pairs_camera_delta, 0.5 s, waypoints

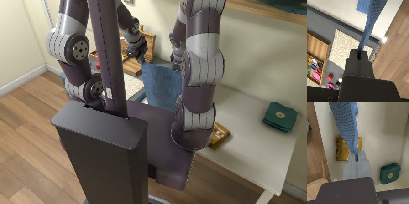R 132 -127 998, 16 45 88, 40 -84 36, 3. L -57 -193 1064, 16 45 88, -40 84 -36, 4. Base. Camera 1751, 0 -73 -68

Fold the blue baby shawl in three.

R: position x=+0 y=-40 z=-37 rotation rx=+0.1 ry=+0.0 rz=-0.1 grip=-3 | L: position x=+0 y=-40 z=-37 grip=+3 | base forward=+0 left=+0 turn_left=+0.0
